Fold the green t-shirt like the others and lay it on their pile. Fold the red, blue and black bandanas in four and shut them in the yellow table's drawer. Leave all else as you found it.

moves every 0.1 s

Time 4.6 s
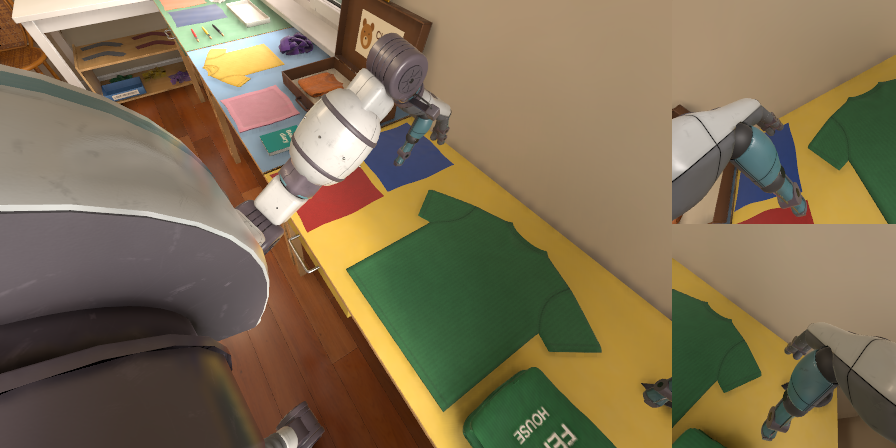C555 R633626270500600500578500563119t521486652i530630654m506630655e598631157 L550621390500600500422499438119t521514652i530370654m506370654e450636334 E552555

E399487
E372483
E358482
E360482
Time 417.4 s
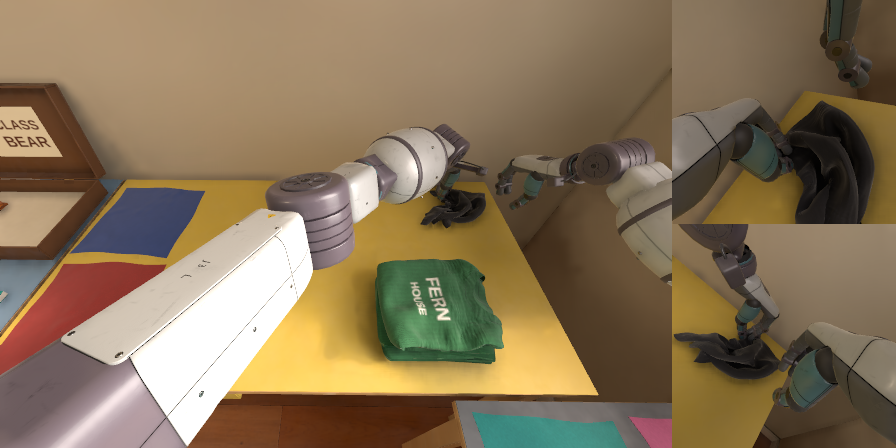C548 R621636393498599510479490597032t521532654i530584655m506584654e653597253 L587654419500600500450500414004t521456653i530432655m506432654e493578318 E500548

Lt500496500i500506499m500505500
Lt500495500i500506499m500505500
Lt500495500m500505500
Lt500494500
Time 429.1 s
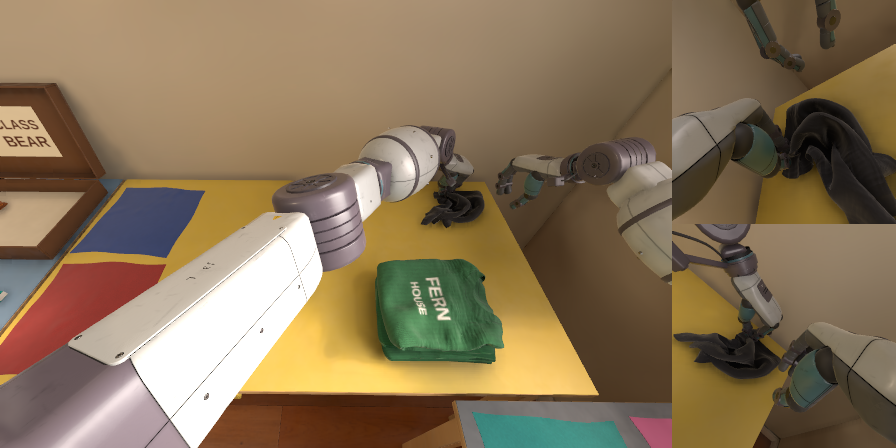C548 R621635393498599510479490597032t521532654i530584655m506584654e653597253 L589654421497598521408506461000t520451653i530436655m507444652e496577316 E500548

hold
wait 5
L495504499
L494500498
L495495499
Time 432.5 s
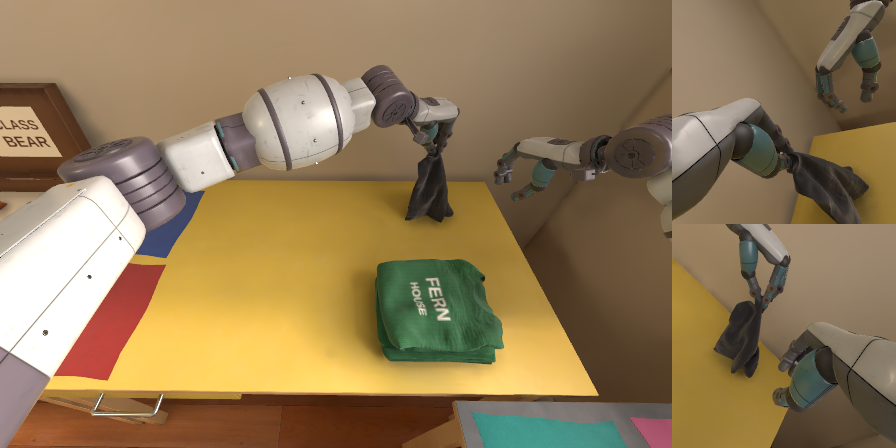C548 R605614377494598517468482593032t521532654i530584655m506584654e661588242 L563602404527592527421537451000t520452653i531437655m508443653e427570326 E500548

R486493489501497501500 L467472490501498493500
R486494488501496501500 L466474490501498492500
R485495489502496501500 L465476490501498492500
R486494489502496501500 L464478490502498493500e460504485
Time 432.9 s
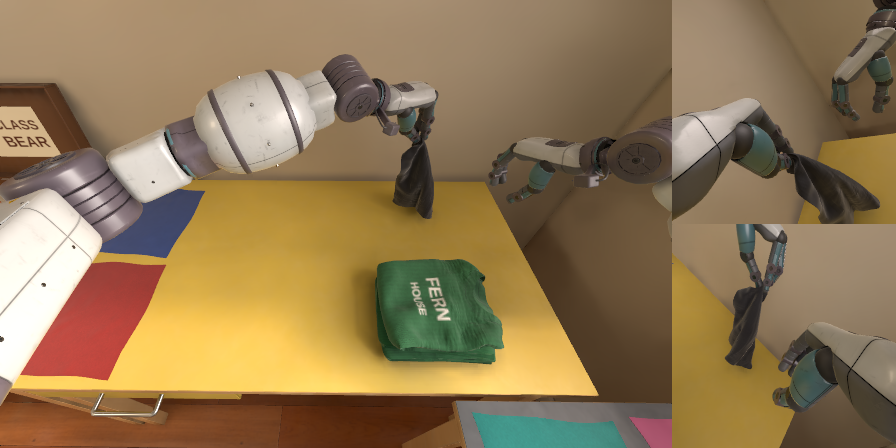C548 R599611373492598520464479591032t521532654i530584655m506584654e663587239 L549592400536589530427546450000t520452653i531437655m508443653e411572321 E500548

R485494489502496501500 L463479489502498494500e460502484
R486494489503496501500 L462481489503498494500e460501482
R486495489504496502500 L462482489503498495500
R487495489503497502500 L461483490502498495500
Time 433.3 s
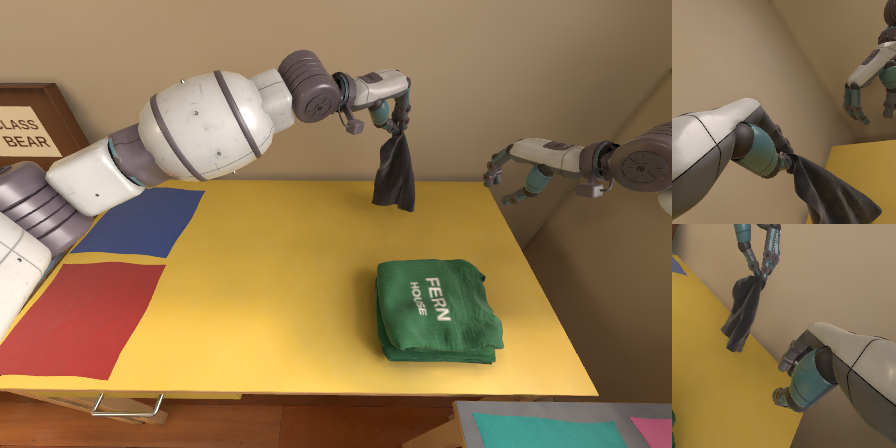C548 R593608369489597524459474588032t521532654i530584655m506584654e664585236 L534583396541584535433554450000t520452653i531437655m508443653e395573314 E500548

R486496490503497502500 L460485491502499495500
R487496491503496502500 L459487491502499495500
R487496491503496502500 L459488491503498495500
R487497491503496502500 L459489491502498495500
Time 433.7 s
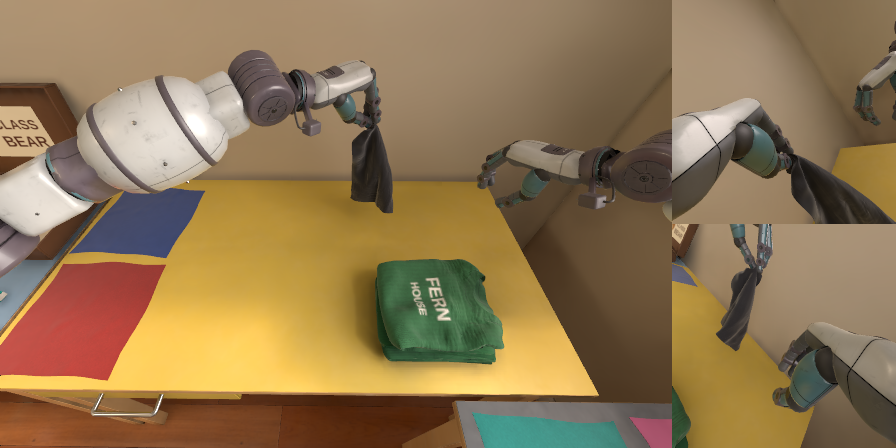C548 R588607365485595527456469584032t521532654i530584655m506584654e665584233 L518577392546579539438561450000t520452653i531437655m508443653e380574304 E500548

R487497491503496501500 L461490491502499496500e466495474
R490498494502497501500 L468493493502499497500e473493479
R494499496 L479496496501499498500t505470487i497524489m499506496
R497500499501499501500 L490500499t505469486m499507496
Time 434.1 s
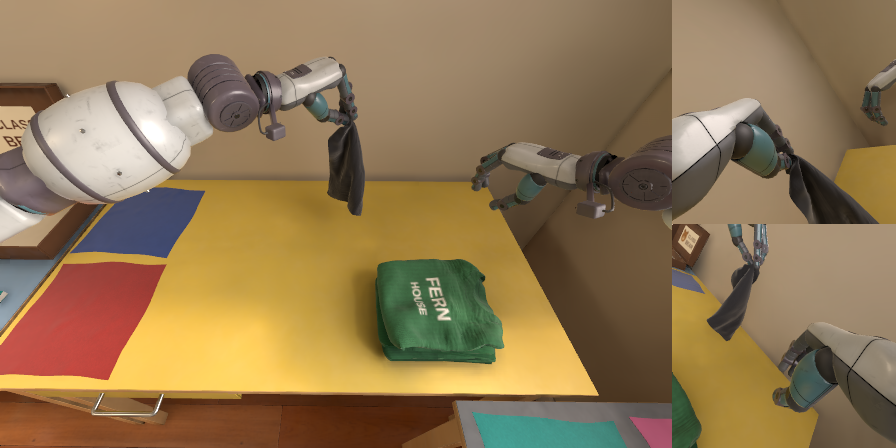C548 R584606363483594529453467582032t521532654i530584655m506584654e666584231 L506575389549577541441564451000t520451653i531437655m506444652e369573295 E500548

Lt504475490i497520491m500505497
L500500501500500500500t504482494i497515494m501502500
Lt503486495i496512495m501500500
Lm500501499
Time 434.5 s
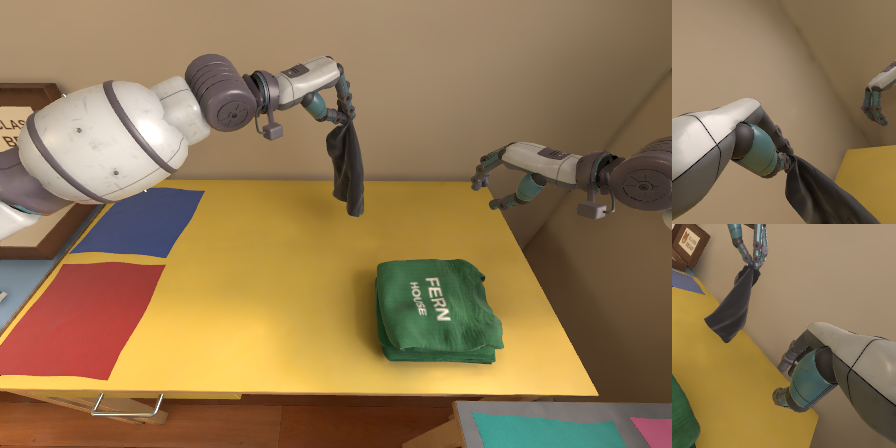C548 R584606363483594530453466581032t521532654i530584655m506584654e665584231 L506575390549577541441564451000t518451652i530437655m506442653e368572295 E500548

hold
hold
L500501500
hold
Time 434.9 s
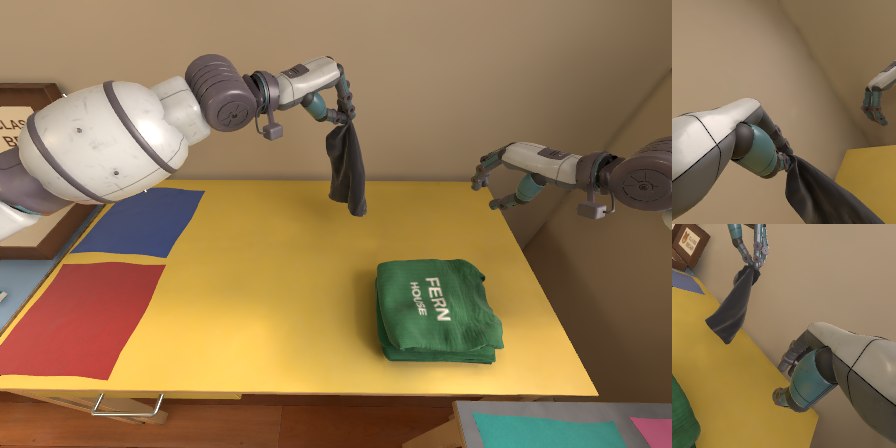C548 R584606363483594530453466581032t521532654i530584655m506584654e665584231 L506575390549577541441564451000t518451652i529437655m506442653e368573295 E500548

hold
hold
hold
hold
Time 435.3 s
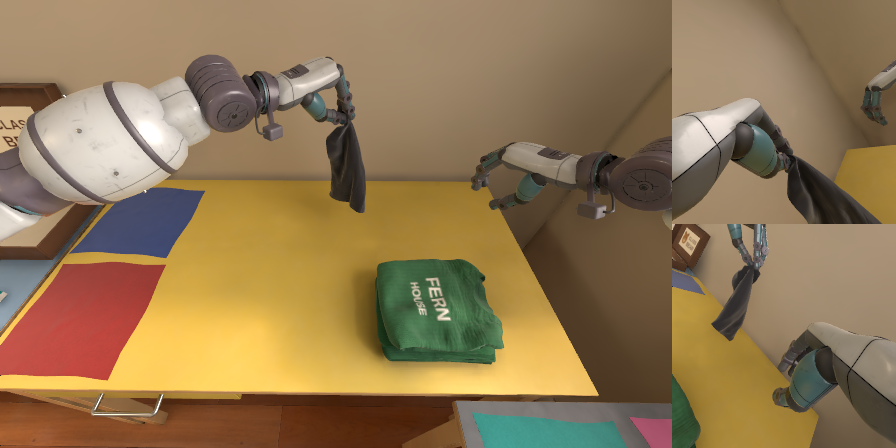C548 R584606363483594530453466581032t521532654i530584655m506584654e666584231 L506575390549577541441564451000t518451652i529437655m506442653e368573295 E500548

L500499500
R500494500e501493500 L500493500e504506499
R500485500e501484500 L500483500501500500500e509510497
R500474500e500477500 L500475500e512508496
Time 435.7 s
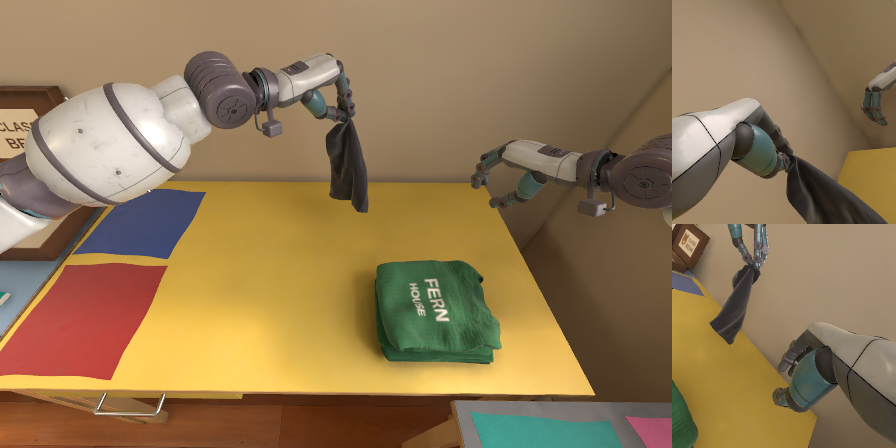C548 R584605364483594530453466581032t521532654i530584655m506584654e666585232 L506574390549576542441565451000t518451652i529437655m506442653e370578295 E500548

R500471500501500500500e499476500 L500471500501500500500e514504495
R500473500e499476500 L500474500e514501495
R500480500500500500500e498478499 L500480500e514502494
R500491499499500500500e497484498 Le513506492
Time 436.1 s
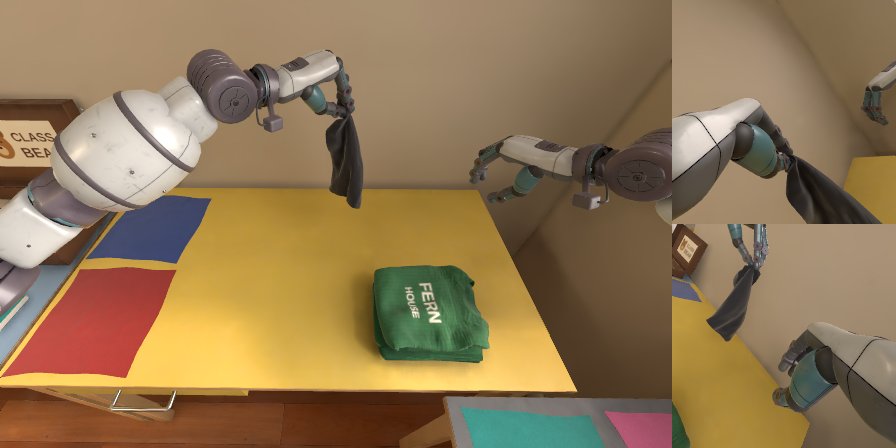C548 R584605367483594531453465581032t521532654i530584655m506584654e665585235 L506574394549576542441565452000t518451652i529437655m506442653e375589297 E500548

R500500499 L500501500499500500500e511512493
R500504500499500500500 Le507510497
hold
hold
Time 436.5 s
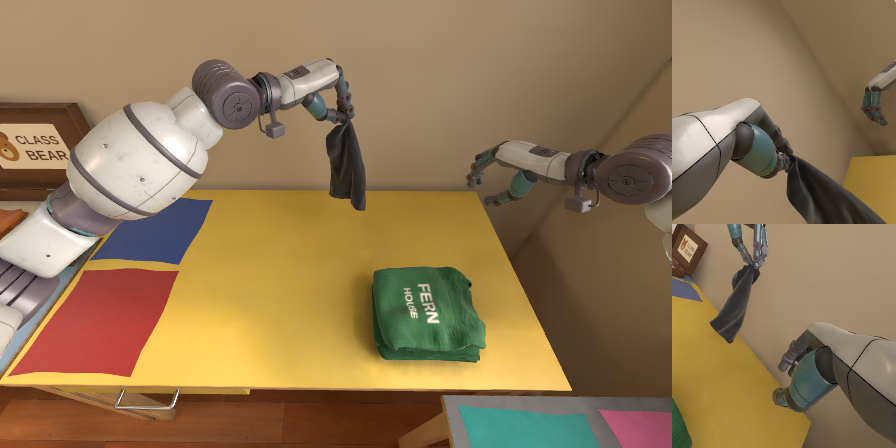C548 R584608368483594529453466581032t521532654i530584655m506584654e665586236 L506577395549577541441564451000t518451652i529437655m506442653e378594296 E500548

L500499500
R500499499
hold
hold
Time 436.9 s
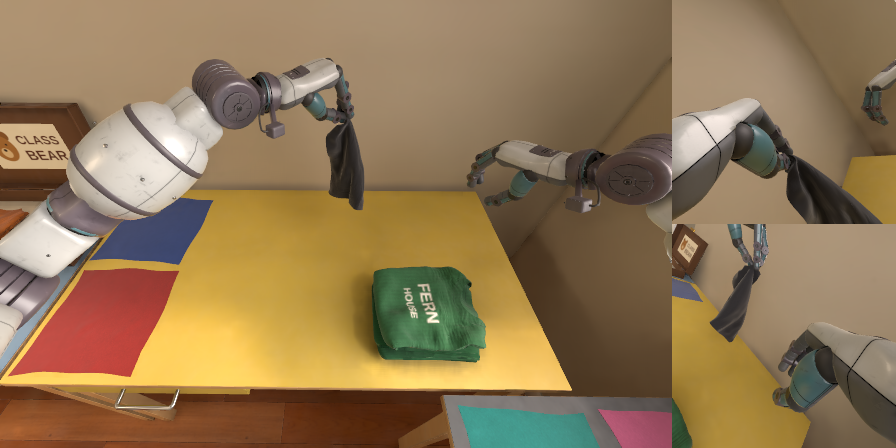C548 R584608368483594530453466581032t521532654i530584655m506584654e665586236 L506577395549577541441564451000t518451652i529437655m506442653e378594296 E500548

hold
B499502500
B497507500
B494513500
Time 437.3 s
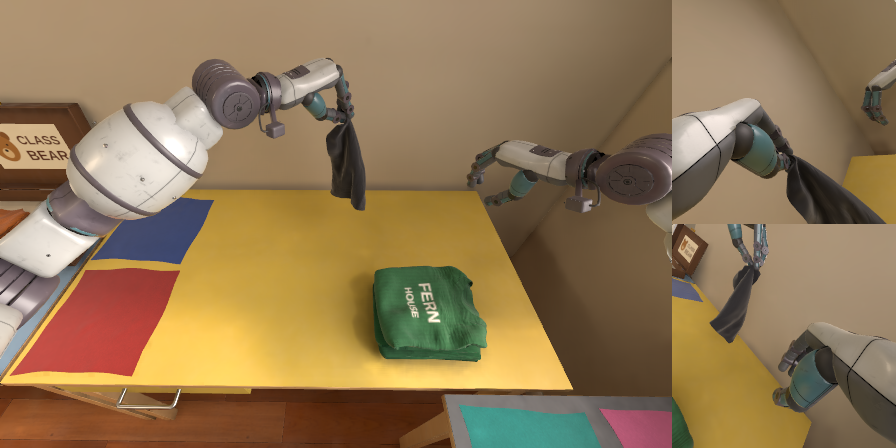C548 R584608368483594529453466581032t521532654i530584655m506584654e665586236 L506577395549577541441564451000t518451652i529437655m506442653e378594296 E500548

B492519500
B490524500
B488529499
B486532499
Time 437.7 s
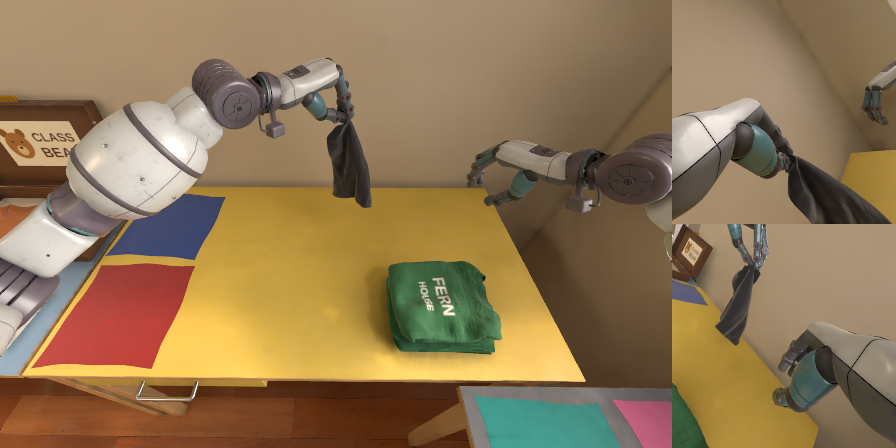C548 R584608368483594530453466581032t521532654i530584655m506584654e666586236 L506577395549577541441564451000t518451652i529437655m506442653e380594296 E500548

B484535499
B483538500
B483539500
B483539500
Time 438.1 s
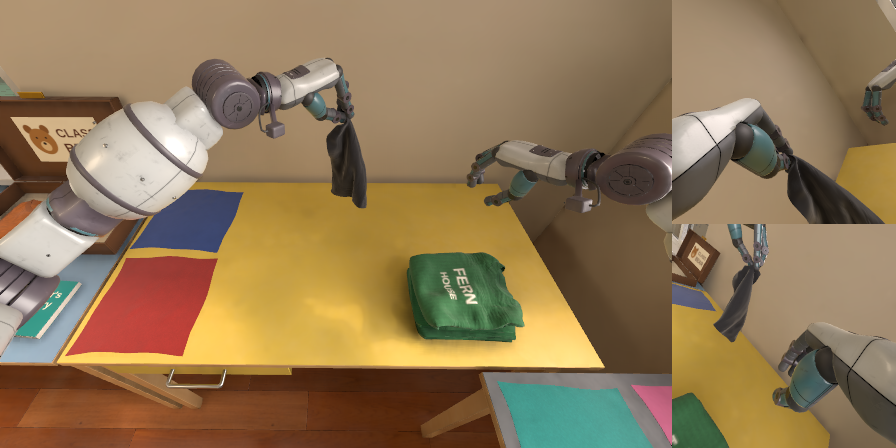C548 R584608368483594530453466581032t521532654i530584655m506584654e667586237 L506577395549576542441564451000t518451652i529437655m506442653e380594297 E500548

B484538499
B484537499
B485534499
B487530500
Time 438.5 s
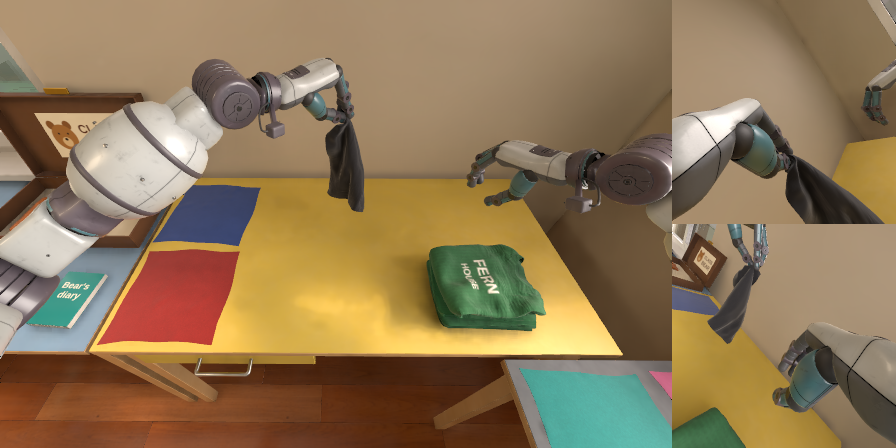C548 R584608368483594530453466581032t521532654i530584655m506584654e667586237 L506577395549576542441564451000t518451652i529437655m506442653e380594297 E500548

B489526500
B491521500
B493516500
B496509500
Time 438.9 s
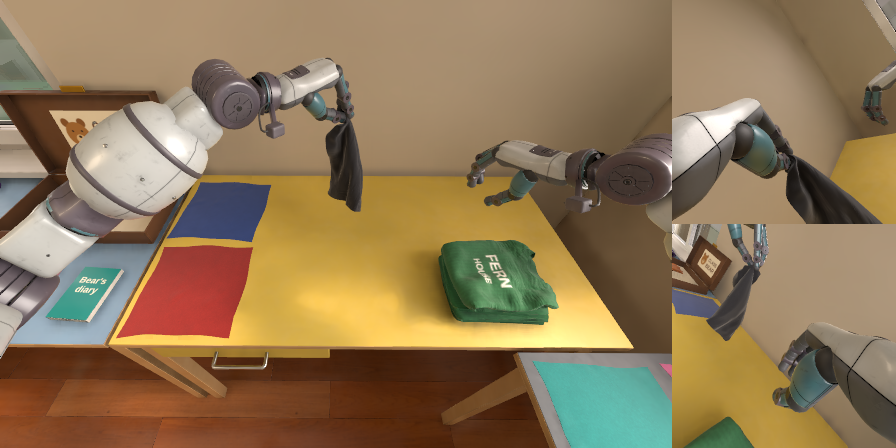C548 R584608368483594530453466581032t521532654i530584655m506584654e666586236 L506577395549576542441565451000t518451652i529437655m506442653e379594296 E500548

hold
hold
hold
hold
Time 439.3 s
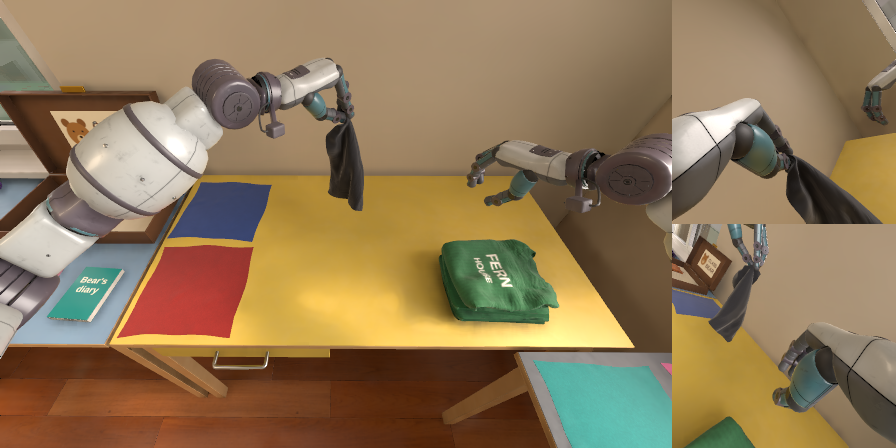C548 R584608368483594530453466581032t521532654i530584655m506584654e664586236 L506577395549577541441564451000t518451652i529437655m506442653e378594296 E500548

hold
hold
hold
hold
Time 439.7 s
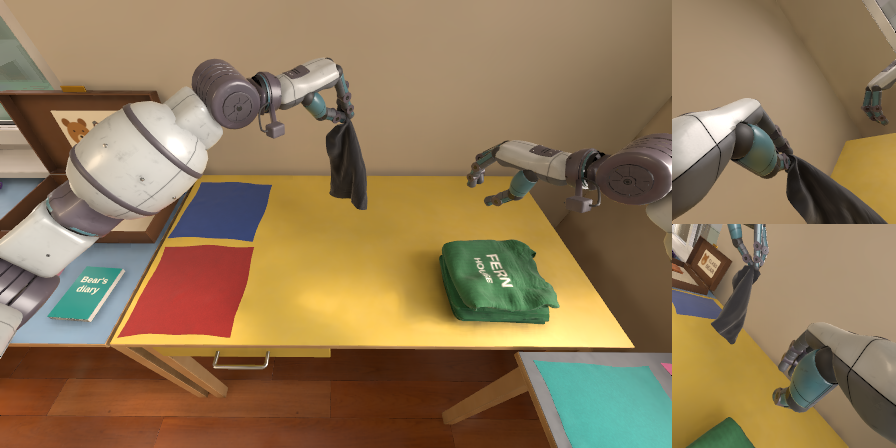C548 R584608368483594530453466581032t521532654i530584655m506584654e665586236 L506577395549576542441564451000t518451652i529437655m506442653e378594296 E500548

hold
hold
hold
hold
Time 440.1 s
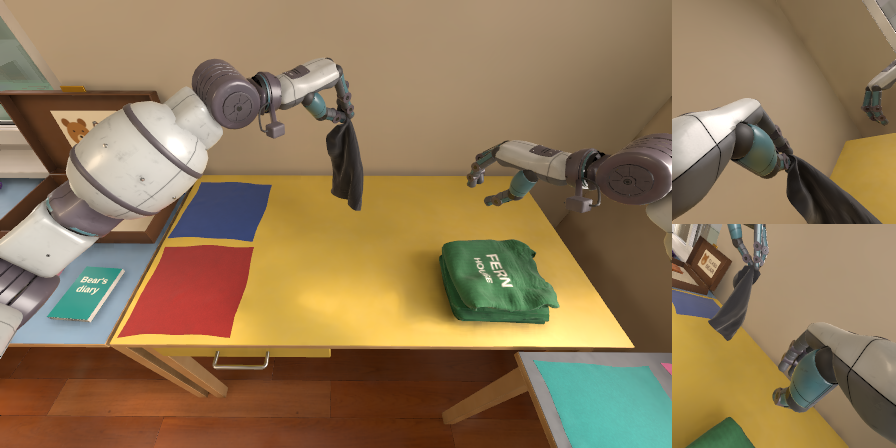C548 R584608368483594530453466581032t521532654i530584655m506584654e665586236 L506577395549577542441564451000t518451652i529437655m506442653e378594296 E500548

hold
hold
hold
hold
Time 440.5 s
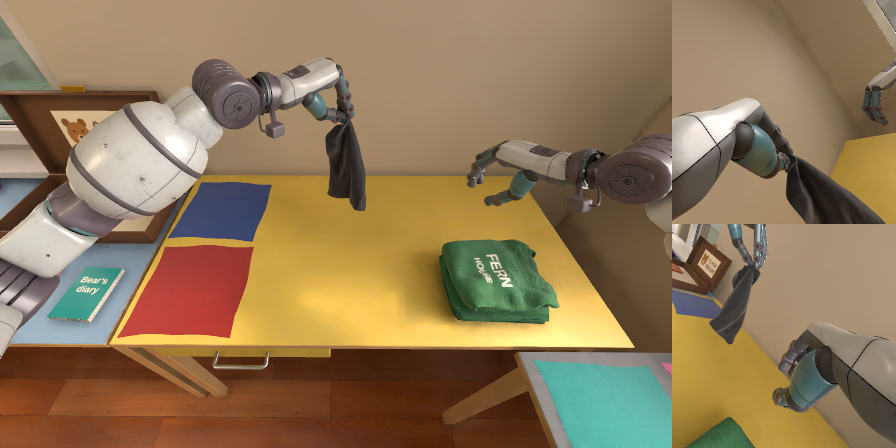C548 R584608368483594530453466581032t521532654i530584655m506584654e665586236 L506577395549577541441564451000t518451652i529437655m506442653e378594296 E500548

hold
hold
hold
hold
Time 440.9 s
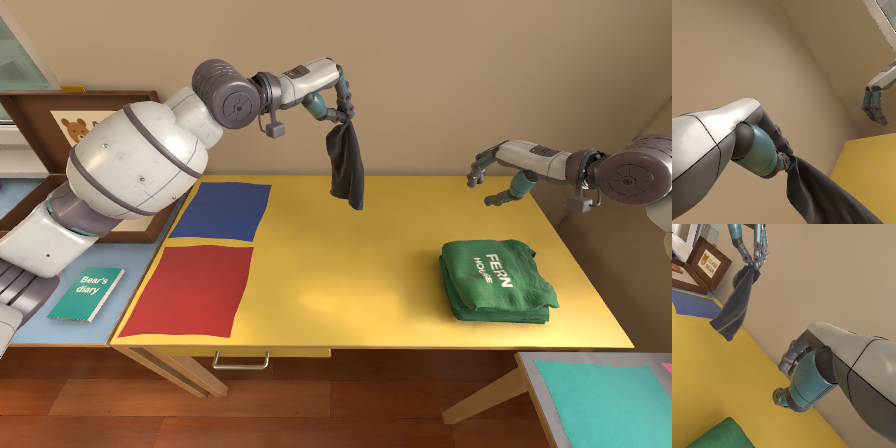C548 R584608368483594530453466581032t521532654i530584655m506584654e665586236 L506577395549577542441564451000t518451652i529437655m506442653e378594296 E500548

hold
hold
hold
hold
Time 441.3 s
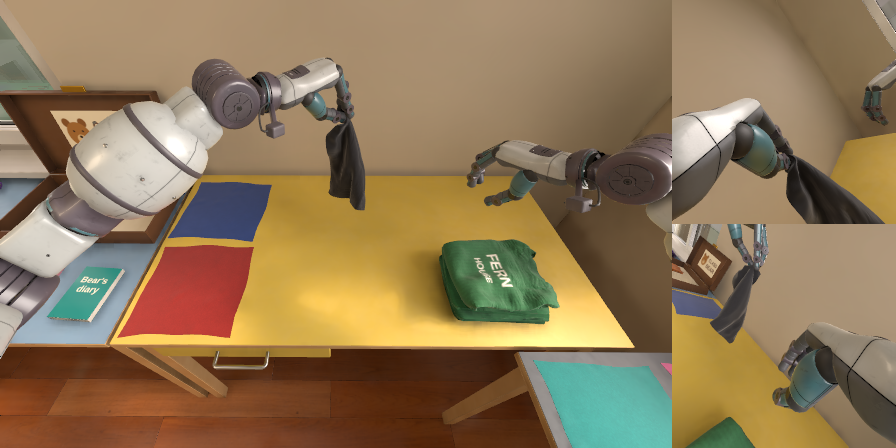C548 R584608368483594530453466581032t521532654i530584655m506584654e665586236 L506577395549577542441564451000t518451652i529437655m506442653e378594296 E500548

hold
hold
hold
hold
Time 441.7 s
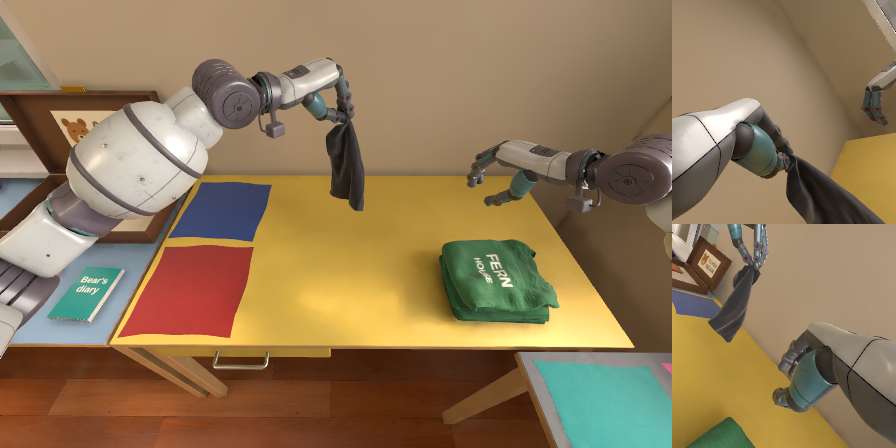C548 R584608368483594530453466581032t521532654i530584655m506584654e665586236 L506577395549577542441564451000t518451652i529437655m506442653e378594296 E500548

hold
hold
hold
hold
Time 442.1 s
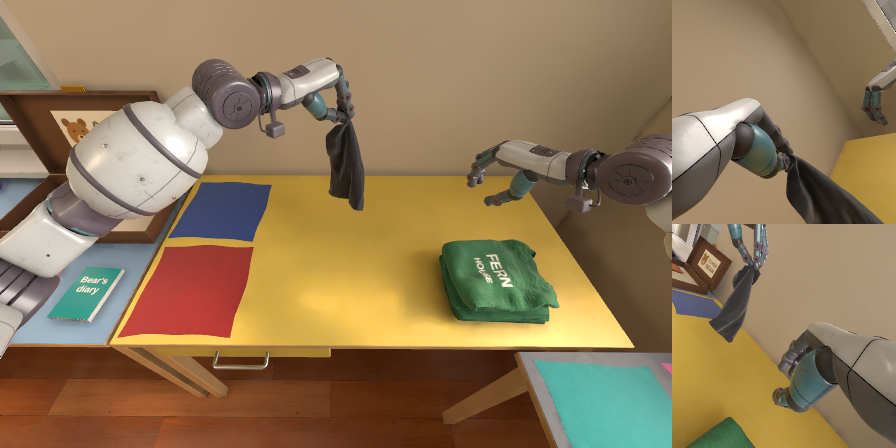C548 R584608368483594530453466581032t521532654i530584655m506584654e665586236 L506577395549577542441564451000t518451652i529437655m506442653e378594296 E500548

hold
hold
hold
hold
L500501499500505501500
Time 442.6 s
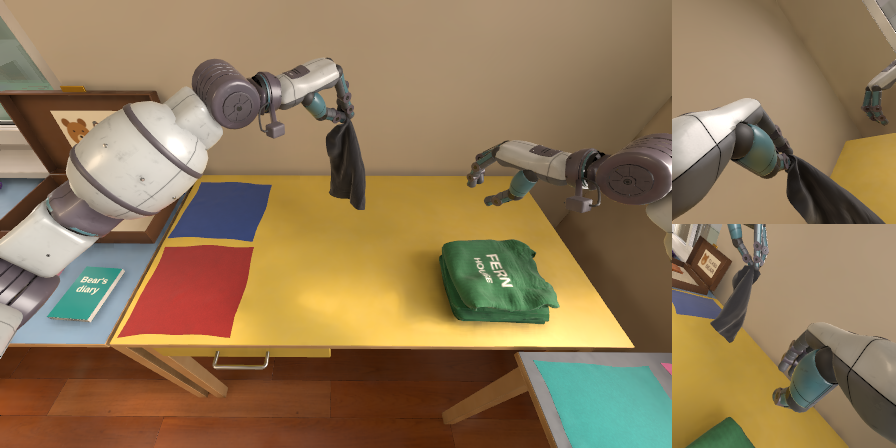C548 R584608368483594530453466581032t521532654i530584655m506584654e665586236 L506577395549577542441564451000t518451652i529437655m506442653e378594296 E500548

L500502498499509502500
L499501498499512502500t505484495i500514495m501504499
L499501498499512502500t505485495m501503499
L499502497499513502500t505483494i499515494m501504498
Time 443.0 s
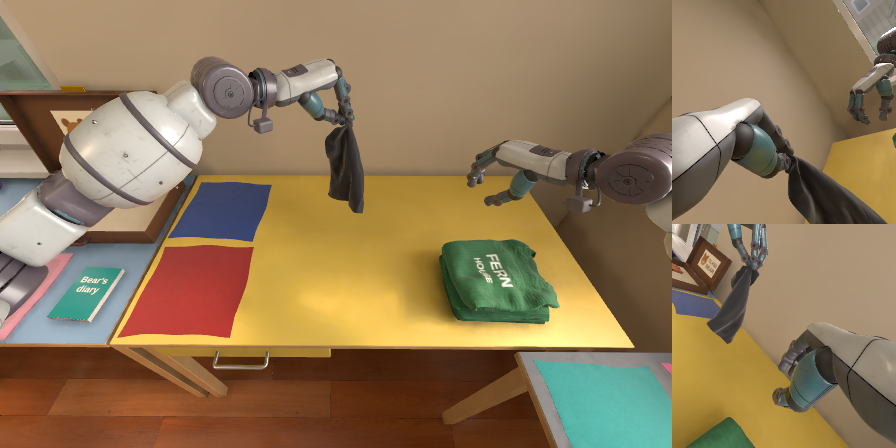C548 R584608368483594530453466581032t521532654i530584655m506584654e665586236 L506578394552578534433562459000t519451653i531438655m506442653e377589298 E500548

L500501498499512502500t504483494i498513495
L500501498499512501500
L501501497499512501500t504485495i497511496m500503499
L500502497498513502500m500502499
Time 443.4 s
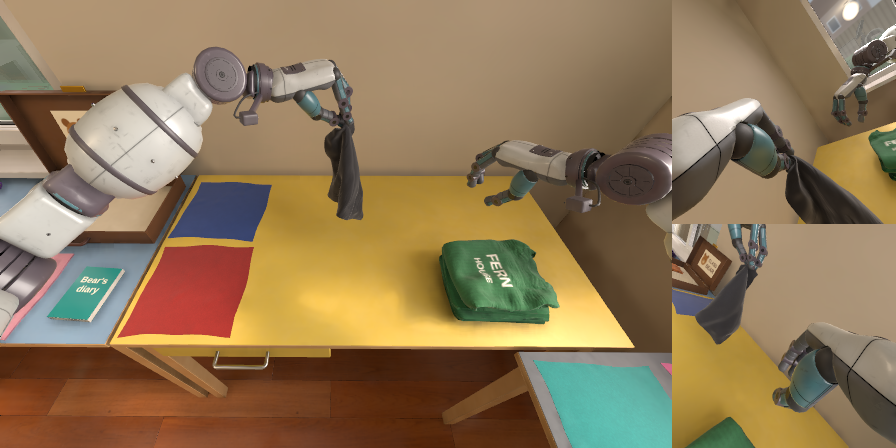C548 R584608368483594530453466581032t521532654i530584655m506584654e665586236 L506579392556580524426560471000t519451653i531439655m506442653e379589300 E500548

L500502498499512502500
L500501498499512502500t505482494i499514495m500504498
L501502497499512502500t506479492i499517493m500505497
L501501497499512502500t506482494i499515494m500504498
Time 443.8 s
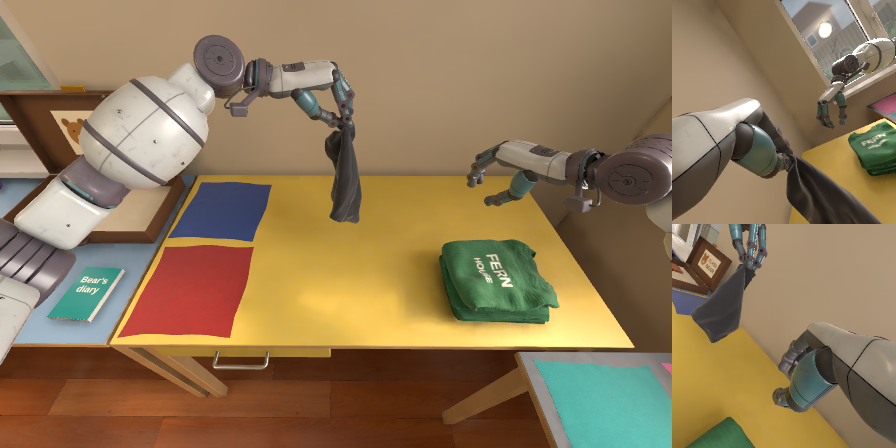C548 R584608368483594530453466581032t521532654i530584655m506584654e665586236 L506579391557581513420558483000t517451652i529437655m506442653e384590303 E500548

L501503497499512503500t506483494i500514494e513495511
L500502498499512503500t506486495i502513495m501503498
L501501498500513502500t506484494i501514494m501504498
L501503497500512502500t505485495i500513495
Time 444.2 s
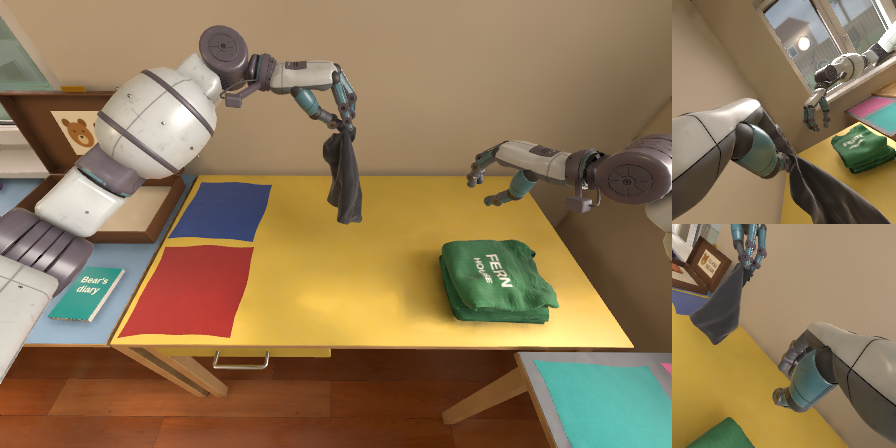C548 R584608368483594530453466581032t521532654i530584655m506584654e665586236 L506580389556583503417556497000t518451652i531438655m506441653e390589308 E500548

L502502497500512502500t505486495
L501501497500512502500
L502502497500512502500
L502502497500512502500t505482494i498514494
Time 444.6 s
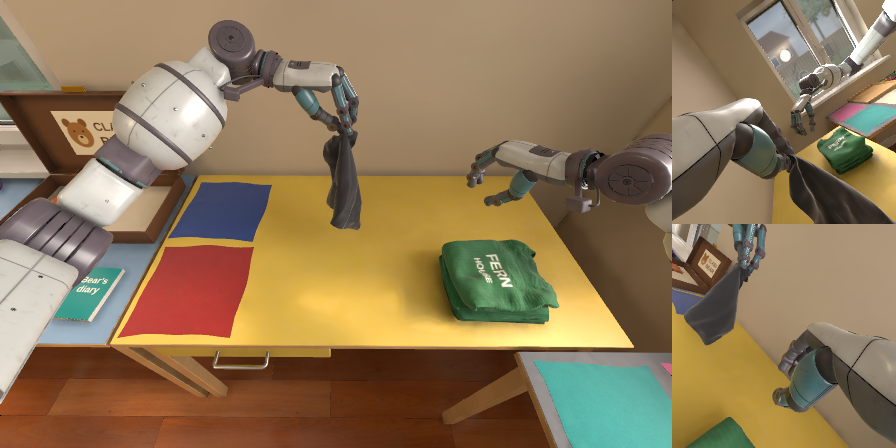C548 R584608368483594530453466581032t521532654i530584655m506584654e665586236 L507581387554584494416554511000t518451652i531438655m506442653e396587312 E500548

L502502497501512503500t504485495i498512495
L502502497501512502500e514489512
L502502497500512502500t505484495i499513495
L502502497500512502500t505485495i499512495
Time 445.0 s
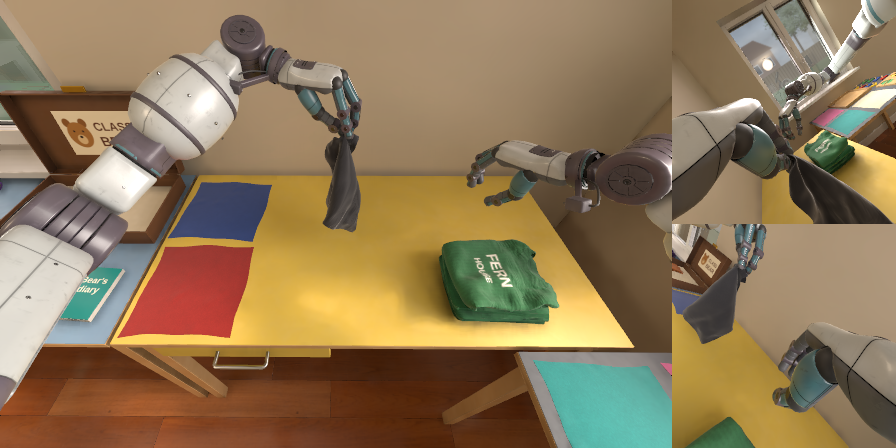C548 R584608368483594530453466581032t521532654i530584655m506584654e665586236 L507582386550586486418552525000t518451652i531438655m506442653e402584316 E500548

L503502497500512503500t505484495i498513495
L503502496501512503500t504484495i498511496
L503503496501512502500t505483494i499512495
L503502496501513502500t505485495i499511495m500503498
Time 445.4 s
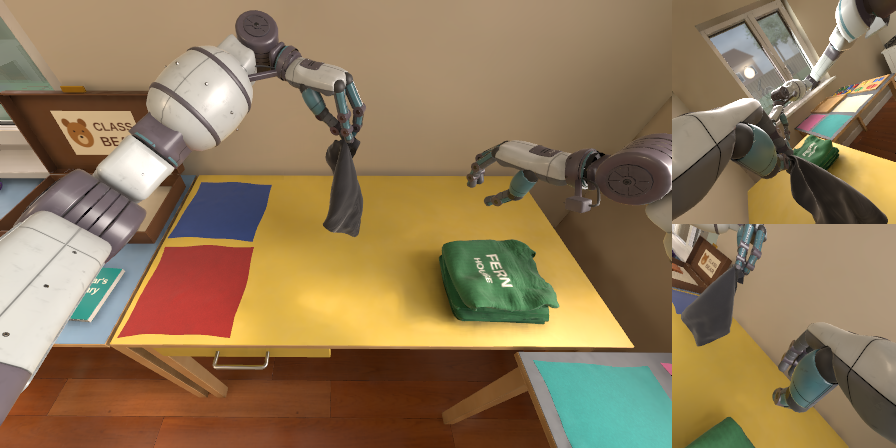C548 R584608368483594530453466581032t521532654i530584655m506584654e665586236 L508583384544587479422549539000t518451653i530439655m506442653e409581320 E500548

L503502497500512502500
L503501498500509502500t505484495i498513495m501504498
L502501498500506502500t505485495i499513495
Lt506486495m501504498
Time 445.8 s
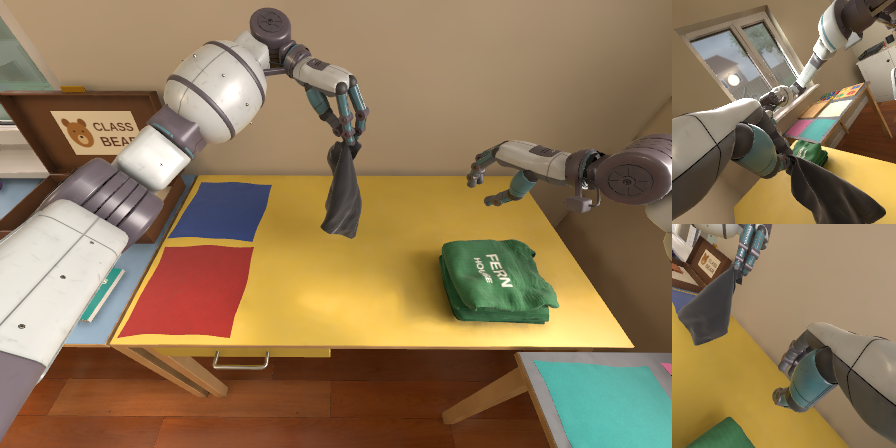C548 R584608368483594530453466581032t521532654i530584655m506584654e665586236 L509584382539588474427547550000t517451653i529439654m506441654e415579323 E500548

hold
Li500511496
hold
hold
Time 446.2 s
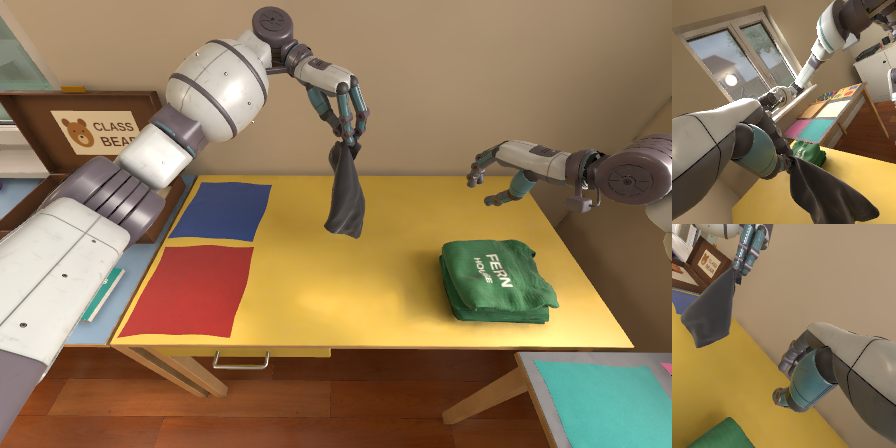C548 R584608368483594530453466581032t521532654i530584655m506584654e665586236 L509584382539588473427547550000t518452653i530440654m506442653e416578323 E500548

hold
hold
hold
hold
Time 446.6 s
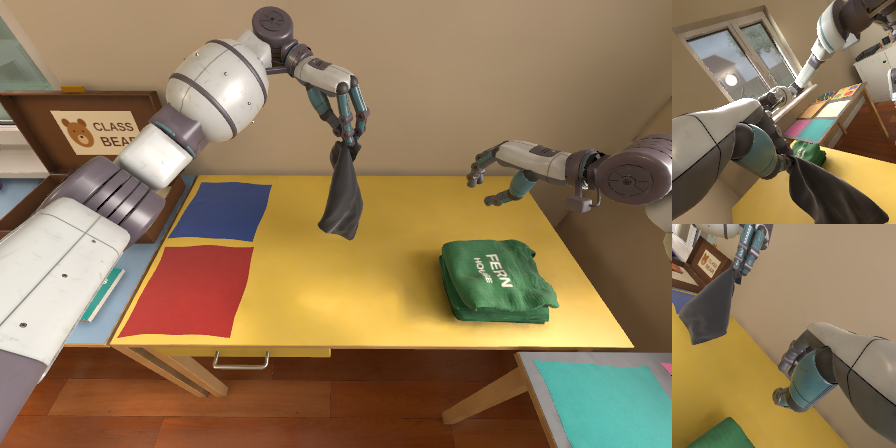C548 R584608368483594530453466581032t521532654i530584655m506584654e665586236 L509584382539588473427547550000t518452653i530440654m506442653e416578323 E500548

hold
hold
hold
hold
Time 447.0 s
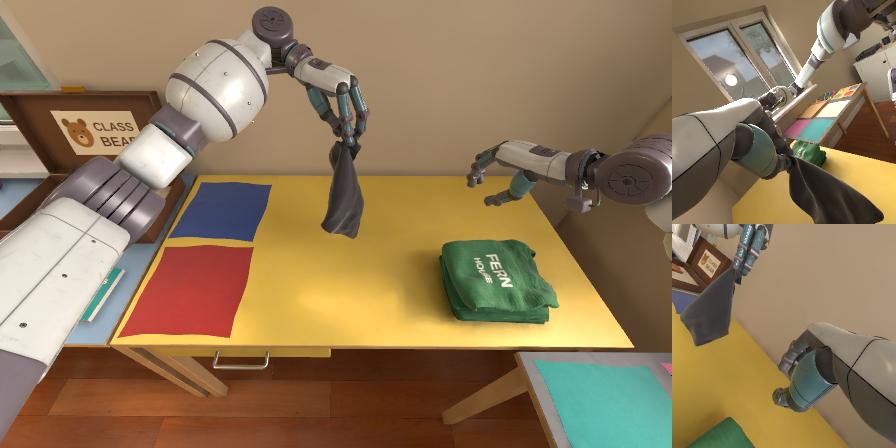C548 R584608368483594530453466581032t521532654i530584655m506584654e665586236 L509584382539588473427547550000t518452653i530440654m506442653e416578323 E500548

hold
hold
hold
hold
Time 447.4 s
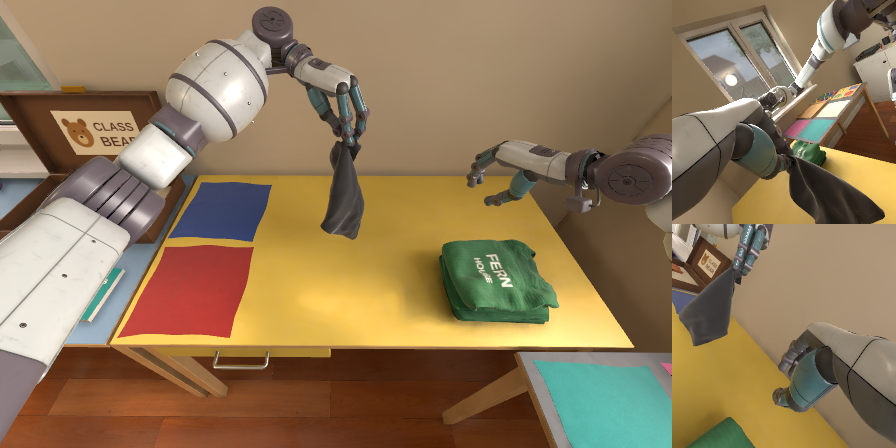C548 R584608368483594530453466581032t521532654i530584655m506584654e665586236 L509584382539588473427547550000t518452653i530440654m506442653e416578323 E500548

hold
hold
hold
hold
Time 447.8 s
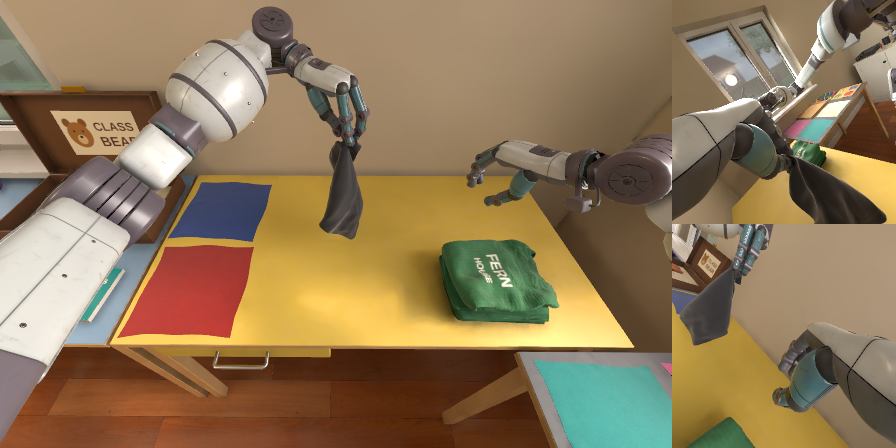C548 R584608368483594530453466581032t521532654i530584655m506584654e665586236 L509584382539588473427547550000t518452653i530440654m506442653e416578323 E500548

hold
hold
hold
hold
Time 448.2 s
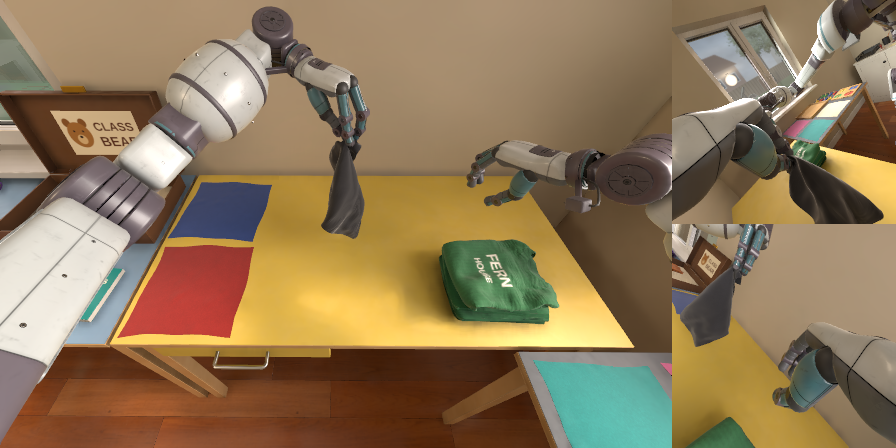C548 R584608368483594530453466581032t521532654i530584655m506584654e665586236 L509584382539588473427547550000t518452653i530440654m506442653e416578323 E500548

hold
hold
hold
hold
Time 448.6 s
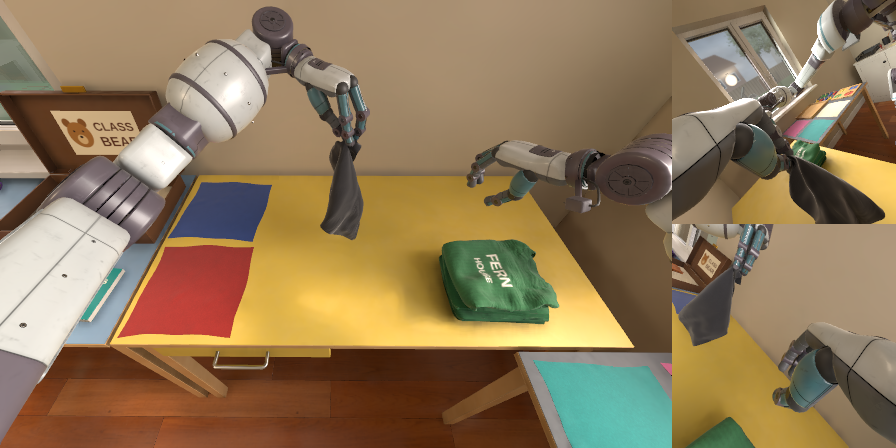C548 R584608368483594530453466581032t521532654i530584655m506584654e665586236 L509584382539588473427547550000t518452653i530440654m506442653e416578323 E500548

hold
hold
hold
hold
hold
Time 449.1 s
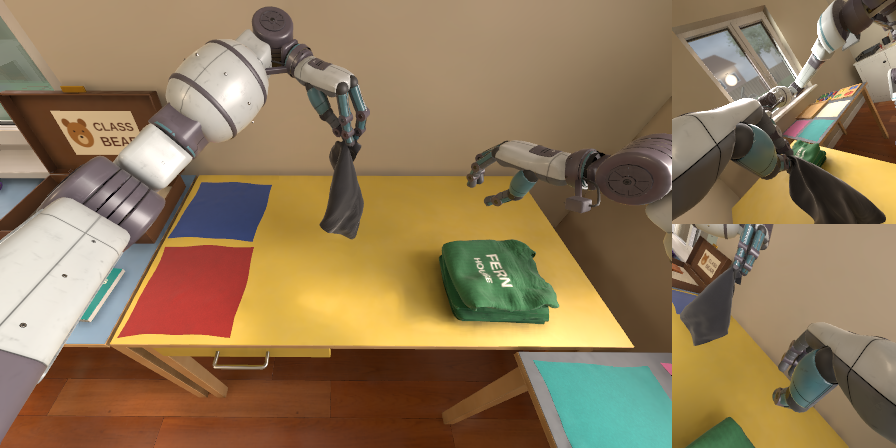C548 R584608368483594530453466581032t521532654i530584655m506584654e665586236 L509584382539588473427547550000t518452653i530440654m506442653e416578323 E500548

hold
hold
hold
hold
hold
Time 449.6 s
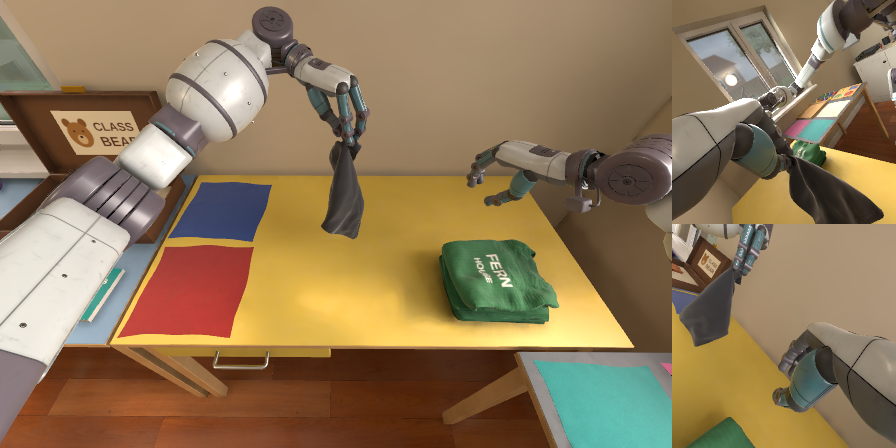C548 R584608368483594530453466581032t521532654i530584655m506584654e665586236 L509584382539588473427547550000t518452653i530440654m506442653e416578323 E500548

L500507512
L500514524501499501500
L501519529501498503500e519489509
L502520527502498503500t505481494i499513495m500504498e517488508
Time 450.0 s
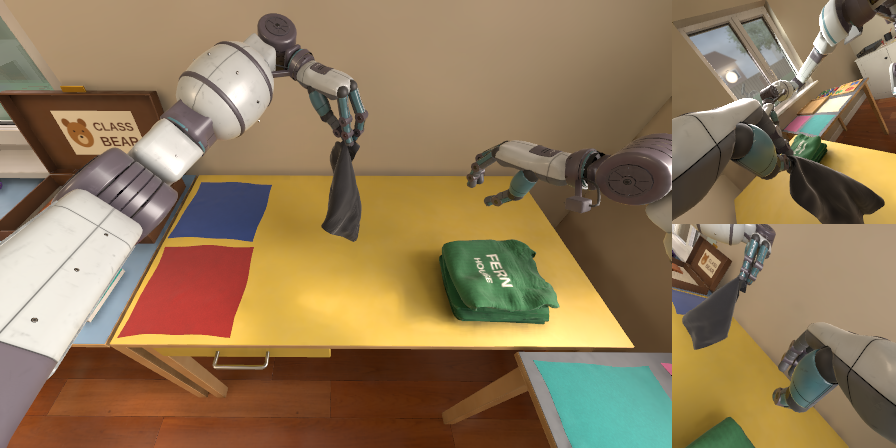C548 R584608368483594530453466581032t521532654i530584655m506584654e665586236 L509589391537589475426545549000t518452653i530440654m506442653e421576325 E500548

L501522523502498503500t506478492i499515493m500505497
L500526517503497503500t506475490i498517492m501506496
L499530508503497503500t506472488i496519491m501507496
L499532498502497503500t506471487i494519491m501508496
